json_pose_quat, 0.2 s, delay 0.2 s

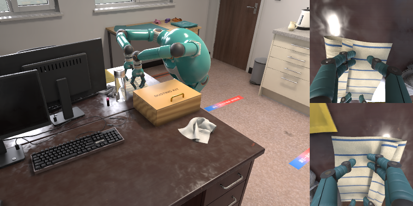R 501 -33 28, 0 0 -100, -100 4 0, 26, tips 0 -22 146, 12 21 147, -12 21 147. L 523 129 29, 1 -1 -100, 100 -5 1, 26, tips 0 22 146, 12 -21 147, -12 -21 147. Base. Camera 1302 1485 810, -49 -71 -51, -83 56 1
{"right": {"position": [0.501, -0.033, 0.028], "rotation": [0.001, 0.693, -0.721, 0.000], "gripper": 0.026, "thumb": [0.000, -0.022, 0.146], "index": [0.012, 0.021, 0.147], "middle": [-0.012, 0.021, 0.147]}, "left": {"position": [0.523, 0.129, 0.029], "rotation": [0.004, 0.725, 0.689, 0.001], "gripper": 0.026, "thumb": [0.000, 0.022, 0.146], "index": [0.012, -0.021, 0.147], "middle": [-0.012, -0.021, 0.147]}, "base": [0.000, 0.000, 0.000]}

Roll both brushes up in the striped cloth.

{"right": {"position": [0.522, -0.035, 0.025], "rotation": [0.001, 0.687, -0.727, 0.000], "thumb": [0.000, -0.022, 0.145], "middle": [-0.012, 0.022, 0.147]}, "left": {"position": [0.543, 0.129, 0.028], "rotation": [0.004, 0.726, 0.688, 0.000]}}
